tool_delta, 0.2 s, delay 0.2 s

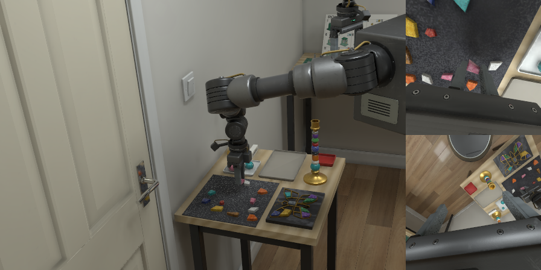R 433 505 1649, 0 100 0, -78 0 -63, 110. L 49 933 1600, 0 100 0, 40 0 92, 25. Camera 989, -4 42 91, 100 9 0

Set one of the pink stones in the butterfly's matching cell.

R500500500500500500500 L439494498500500592494
